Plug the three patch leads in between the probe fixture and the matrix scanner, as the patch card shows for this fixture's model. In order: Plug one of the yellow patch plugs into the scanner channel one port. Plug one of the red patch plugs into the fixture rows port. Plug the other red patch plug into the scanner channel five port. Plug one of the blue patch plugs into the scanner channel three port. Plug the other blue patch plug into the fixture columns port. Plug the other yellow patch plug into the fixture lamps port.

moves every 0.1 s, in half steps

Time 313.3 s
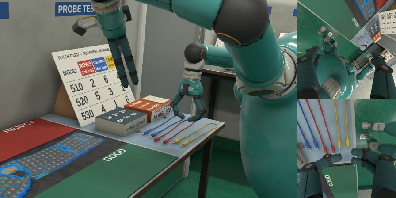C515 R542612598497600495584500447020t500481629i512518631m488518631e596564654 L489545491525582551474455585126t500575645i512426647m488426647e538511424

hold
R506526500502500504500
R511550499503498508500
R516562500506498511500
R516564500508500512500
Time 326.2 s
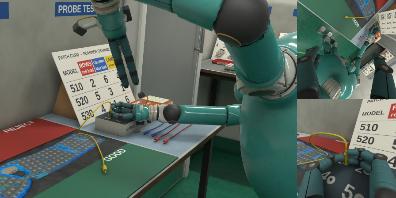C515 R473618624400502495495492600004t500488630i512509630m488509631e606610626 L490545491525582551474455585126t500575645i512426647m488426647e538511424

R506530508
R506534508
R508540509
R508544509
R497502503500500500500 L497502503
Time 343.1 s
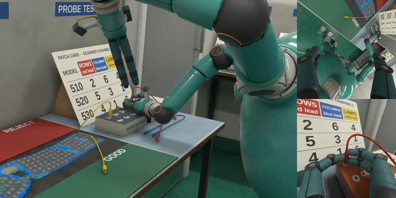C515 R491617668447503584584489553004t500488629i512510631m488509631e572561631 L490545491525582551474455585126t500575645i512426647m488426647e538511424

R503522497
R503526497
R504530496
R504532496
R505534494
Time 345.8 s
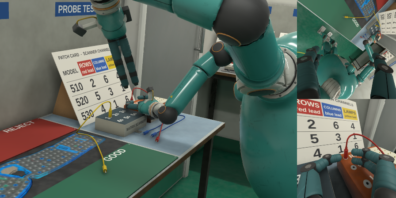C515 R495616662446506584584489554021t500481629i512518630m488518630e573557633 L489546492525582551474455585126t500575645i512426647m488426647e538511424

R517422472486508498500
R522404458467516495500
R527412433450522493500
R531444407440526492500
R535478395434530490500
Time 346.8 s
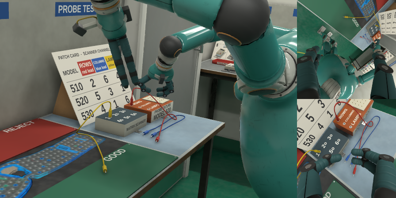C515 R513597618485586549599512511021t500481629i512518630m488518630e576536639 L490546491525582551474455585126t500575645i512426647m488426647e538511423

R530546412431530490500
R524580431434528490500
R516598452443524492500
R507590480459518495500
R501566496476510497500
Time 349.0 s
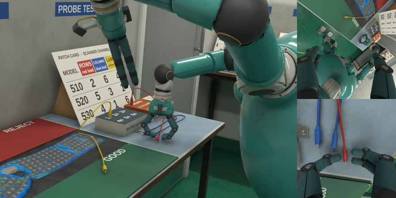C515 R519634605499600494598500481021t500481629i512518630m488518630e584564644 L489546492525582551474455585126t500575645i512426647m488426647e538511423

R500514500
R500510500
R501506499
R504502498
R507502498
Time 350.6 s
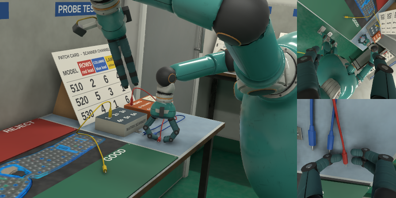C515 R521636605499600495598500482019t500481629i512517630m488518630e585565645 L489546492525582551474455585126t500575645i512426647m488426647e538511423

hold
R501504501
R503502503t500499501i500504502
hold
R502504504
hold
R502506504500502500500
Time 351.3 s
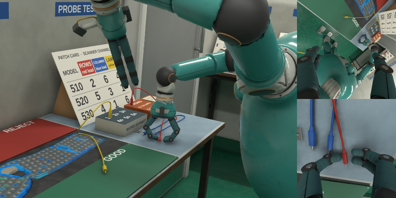C515 R521636605499600494598500482020t500481630i512518631m488518630e586565645 L490546491525582551474455585126t500575645i512426647m488426647e538511423

hold
hold
hold
Rt500505500i500496501m500495500
Ri500495500
Rm500495500
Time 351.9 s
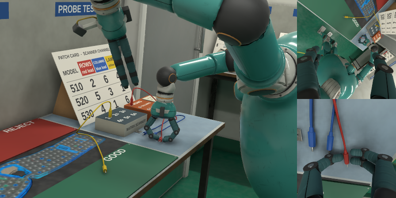C515 R521636605499600495598500481013t500485629i512515630m488514630e586565645 L490546491525582551474455585126t500575645i512426647m488426647e538511423

Rt500503500i500495500m500495500
R500504500i500496500m500495500
Rt500498500i500496501m500501500
Ri500499501m500501500
Rt500502498i500499499m500497498
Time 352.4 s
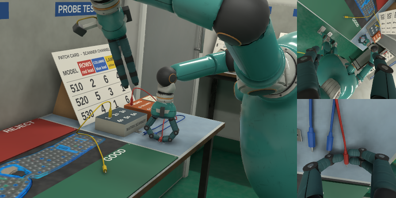C515 R521636605499600495598500481010t500485629i512511630m488513631e586565645 L490546492525582551474455585126t500575645i512426647m488426647e538511423

Rt500507497i500497498m500494497
Rt500509495i500495497m500492496
R499488501497504500500t500507496i500495498
R499462501496508502500t500507497i500494498m500493497
R499440501492524506500t500505498i500495499m500494498
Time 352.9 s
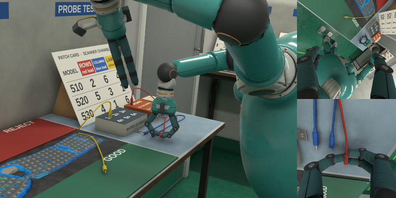C515 R521630605497600492597501476006t500488628i512510629m488510630e587563646 L489546492525582551474455585126t500575645i512426647m488426647e538511423

R501436501486550509500t500504499i500497499m500496499
R503438503481564512500t500504498
R501444501478568513500e545488534
R500452503477568511500t500506497i500496498m500494497
R496456504472568507500
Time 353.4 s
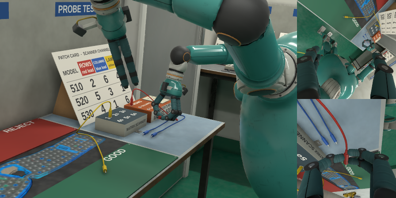C515 R521614606478595480565499424006t500487629i512510630m488510630e597560655 L489546492525582551474455585126t500575645i512426647m488426647e538511424

R495458506468566506500
R493462507466564505500
R493464507465564503500
R491466508463562502500
R488468511459560501500
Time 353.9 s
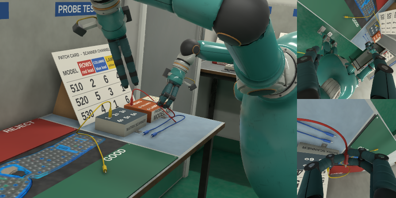C515 R518604608459585468512470405006t500488629i512510630m488510630e608562660 L489546492525582551474455585126t500575645i512426647m488426647e538511423

R485470514456558498500
R484474515454556497500e530512508
R480476517452556497500e530514505
R477480517450554496500
R476484518447550493500i500495498
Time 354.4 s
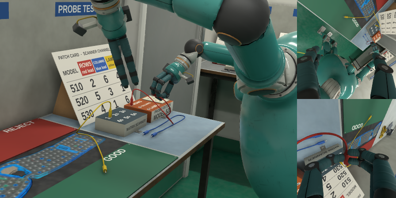C515 R513596612442570458466432435006t500488629i512510630m488510630e616567662 L490546491525582551474455585126t500575645i512426647m488426647e538511423

R474490520443546492500t500507497i500494498m500493497
R473492521443544492500t500508496i500494497
R471494520443542492500i500493496m500492496
R470496522441540491500t500509495
R470500522438536488500
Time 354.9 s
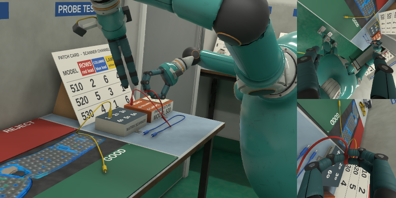C515 R504594618429549450444417499005t500488629i512510630m488510631e619576659 L490546492525582551474455585126t500575645i512426647m488426647e538511423

R469500523436532488500
R466502523436530488500
R466504523436530488500
R466510523434526487500
R466520526433520486500
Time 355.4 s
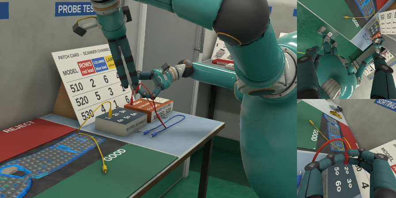C515 R495595625420526446442445560005t500488629i512510630m488510631e617588653 L490546492525582551474455585126t500575645i512426647m488426647e538511423

R469532523430516486500
R474544517430514486500
R482552511440512487500
R490550505454510491500
R497542500473506495500e496524475
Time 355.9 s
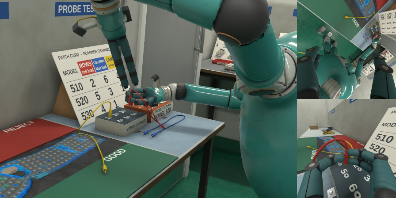C515 R490607628416505446446493584005t500488629i512510630m488510631e611600640 L489546492525582551474455585126t500575645i512426647m488426647e538511423

R500530500e497510489
R499518501e497504495
R500508500e500502497
R500502500e500502500
hold
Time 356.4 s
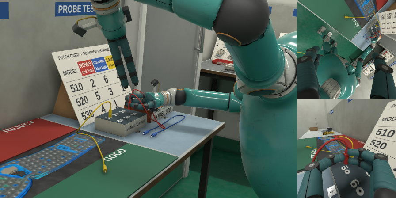C515 R490611628416505446446495584005t500488629i512510630m488510631e611602638 L489546492525582551474455585126t500575645i512426647m488426647e538511423

hold
hold
hold
hold
R501506501500500503500t500512493i500490495m500489494
R500510503t500513492i500489494m500488493
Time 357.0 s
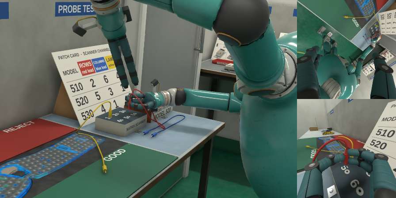C515 R490611629416504447446494584005t500488629i512510630m488510631e611602638 L489546492525582551474455585126t500575645i512426647m488426647e538511423

R499514501502500504500
R497514503505500507500
R499516501
R500514500
R500514500
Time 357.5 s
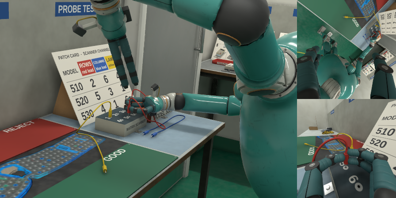C515 R490615629416502446447491584004t500489629i512510630m488509631e609604636 L489546492525582551474455585126t500575645i512426647m488426647e538511424

R500512500
hold
hold
hold
R501508501
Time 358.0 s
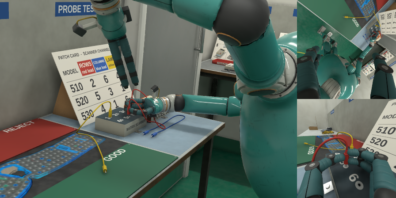C515 R489616629416502447447491584004t500489629i512510630m488509631e609604635 L490546492525582551474455585126t500575645i512426647m488426647e538511424

R501512501
R501516501500500500500
R504516501
R504518501
R504522501
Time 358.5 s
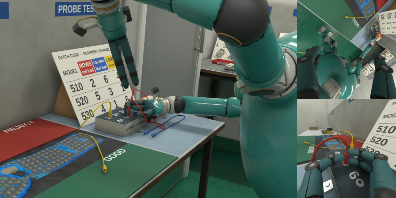C515 R490617629416501446447490584004t500489629i512510630m488510631e608605634 L490546491525582551474455585126t500575645i512426647m488426647e538511424

R504524501
R504528501
R506532502
R506530502
R506534502
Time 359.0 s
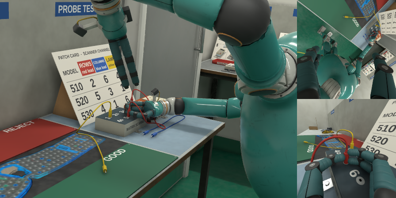C515 R490619629415501447447490584004t500489629i512510631m488510631e608605633 L490546491525582551474455585126t500575645i512426647m488426647e538511423

R507540504
R509544502
R499502501499500499500 L496502504
Rt500513491i500487493m500487493 L496500504
hold
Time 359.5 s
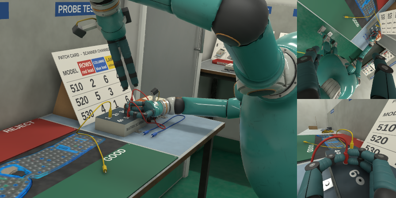C515 R490619629415502447447491584004t500488629i512510631m488509631e608605634 L489546492526582551474455585126t500575645i512426647m488426647e538511424

hold
hold
hold
R501504501500500500500i500488493m500488493
R503504500t500508494i500493495m500494495
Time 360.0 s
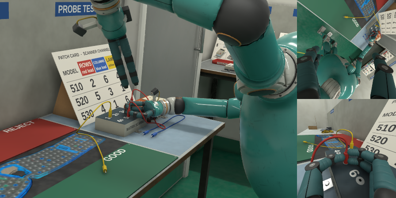C515 R490619629415502447447490584004t500488629i512510631m488509631e608605634 L489546492525582551474455585126t500575645i512426647m488426647e538511424

Rt500499499i500502499m500503499
Rt500493501i500507500m500508500
Rt500492501i500508500m500509500 L500502500
Rt500492500i500507500
Rt500497500i500503500
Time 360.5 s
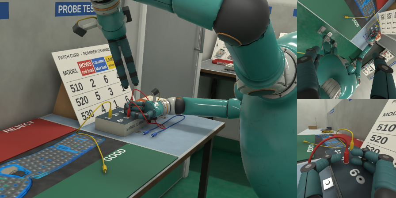C515 R490619629415502447447490584021t500480630i512518631m488518630e609605633 L490546492525582551474455585126t500575645i512426647m488426647e538511424

Rm500501500
R501500501t500501500
R509500505
R519498512
R528492517
R531482519500498500500
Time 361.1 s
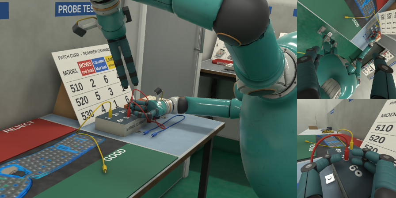C515 R494618631415502447447490584021t500481629i512518631m488519630e613606635 L489546492525582551474455585126t500575645i512426647m488426647e538511423

R527460518504496501500
R522442517514492505500
R518438513536480511500
R513444509553470515500e482440548
R513452506561464519500
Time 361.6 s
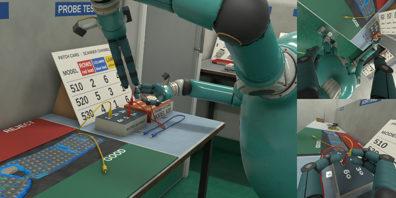C515 R500603635423511437438466570021t500481629i512518631m488519630e615597645 L490546492525582551474455585126t500575645i512426647m488426647e538511423

R516462500561464519500
R516466491561462522500
R517472483558460525500
R517482478554458527500
R515490474553458528500
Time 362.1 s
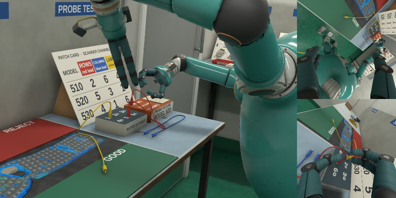C515 R505596632443535426435425514021t500481629i512518631m488519630e608584651 L489546492525582551474455585126t500575645i512426647m488426647e538511423

R514494472551458530500
R514498472551456530500e485470508
R514502472550454528500
R512504471548454530500
R512508471547454531500
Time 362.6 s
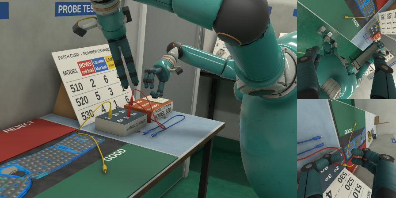C515 R509596624461558429467419452021t500481629i512518631m488519630e604578653 L489546492525582551474455585126t500575645i512426647m488426647e538511423

R511510472547452531500
R510510474547450528500
R511516475547450526500
R510520477547450526500
R510524477547450523500
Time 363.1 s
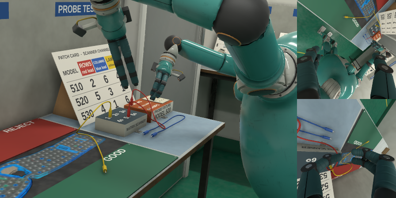C515 R512600617472579445518448417021t500481629i512518631m488519630e601574653 L489546492525582551474455585126t500575645i512426647m488426647e538511423

R507526480547448520500
R506530484548446516500e479476497
R505534486547446510500
R502536489546444506500
R501542490544442496500
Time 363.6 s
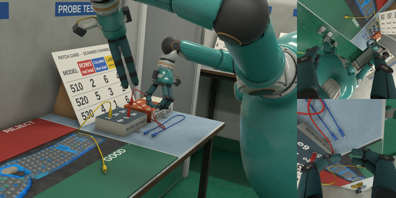C515 R514610613482595473566491425021t500481629i512518631m488519630e595569651 L489546492525582551474455585126t500575645i512426647m488426647e538511423

R500544494539444486500
R498542496530452487500
R499538499522464490500
R500528500511482494500
R501518499
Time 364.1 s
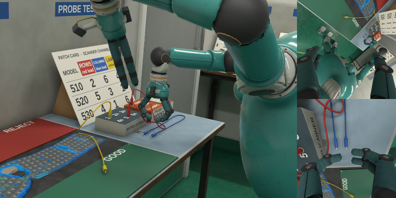C515 R514620613498600494589499455021t500481629i512518631m488519630e585567644 L489546492525582551474455585126t500575645i512426647m488426647e538511423

R500512500
R500506500
hold
hold
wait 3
R505514507505502507500
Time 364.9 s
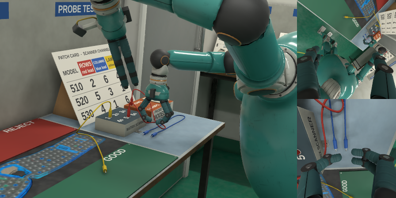C515 R514622612498600494589499455021t500481629i512518631m488519630e585568644 L489546492525582551474455585126t500575645i512426647m488426647e538511423

R512530513506502514500
R515540513506502514500
R511540512506502514500
R507536507
R503528503
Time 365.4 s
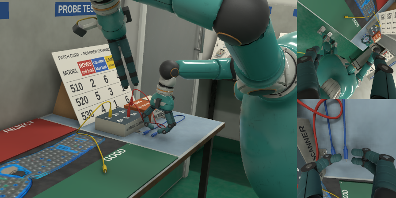C515 R517632616487599500588512453021t500481629i512518631m488519630e593573647 L490546492525582551474455585126t500575645i512426647m488426647e538511423

R499520501
R500516500
R504508498500500497500
R505502497498500496500
R505502497497500495500
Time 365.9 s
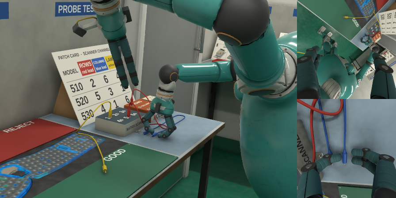C515 R517635616488599500588510453021t500481629i512518631m488519630e593575647 L490546492525582551474455585126t500575645i512426647m488426647e538511423

R507502495497500495500
R510504495495500490500
R511504494494500489500
R511506494495500490500
R510508495497500492500
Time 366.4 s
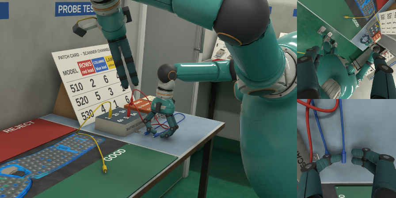C515 R520635614495600496588503453021t500481629i512518631m488519630e592574646 L490546491525582551474455585126t500575645i512426647m488426647e538511423

R505508497
R504508498
hold
Rt500499501
hold
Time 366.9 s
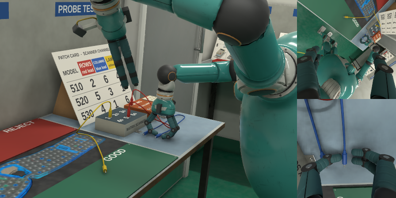C515 R521636614497600495588501453021t500481629i512518630m488519630e592575646 L489546492525582551474455585126t500575645i512426647m488426647e538511423

hold
hold
hold
hold
Rt500505500i500495500m500495500
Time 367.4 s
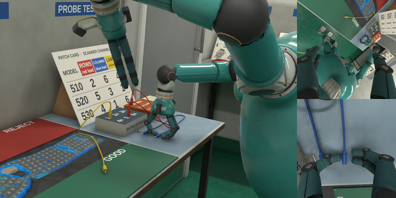C515 R521636614497600495588500453021t500481630i512518630m488518630e592575646 L489546492525582551474455585126t500575645i512426647m488426647e538511423

hold
Rm500495500
Rt500503500i500495500m500495500
Rt500503500i500495500m500495500
Rt500503500m500495500
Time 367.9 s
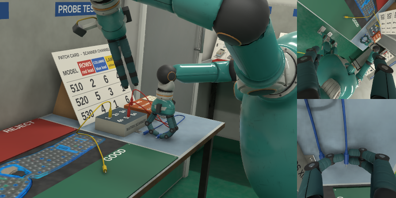C515 R521636614497600495588500453008t500486630i512511631m488511631e592575646 L489546492525582551474455585126t500575645i512426647m488426647e538511423

Rt500500499i500499500m500499500
Rt500503497i500498498m500497498
Rt500507495i500495496m500495496
Rt500508495i500494496m500494496
R500484500499502501500t500508496i500493497m500493497
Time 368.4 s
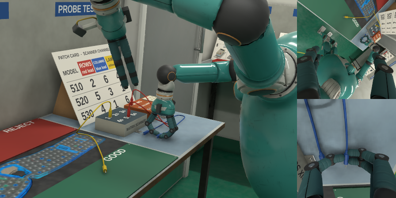C515 R521636614497600495588500453006t500488628i512510629m488510630e592575646 L489546492525582551474455585126t500575645i512426647m488426647e538511423

R500458500497508503500
R500438500494524510500
R501430501486546519500t500508496i500493497
R502432504479560524500
R500438506474564523500
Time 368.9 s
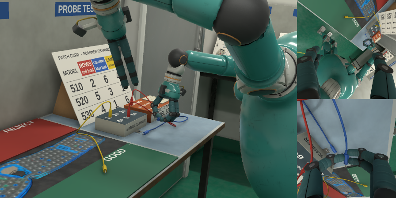C515 R521618614478597487564504423005t500488629i512510630m488510630e599572652 L490546492525582551474455585126t500575645i512426647m488426647e538511423

R498444506468564517500
R493450507464560513500
R491456510458558511500
R488460513457558510500
R487462515455556505500
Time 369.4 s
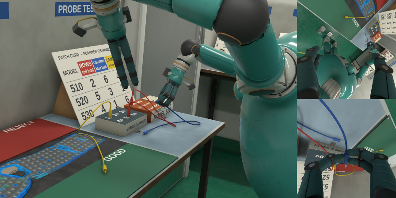C515 R518605617456585471514474404005t500488629i512510630m488510630e611577656 L489546492525582551474455585126t500575645i512426647m488426647e538511423

R483464517452554500500
R479470521450554499500
R477476523450552499500
R477480523449552497500
R474482523447550496500
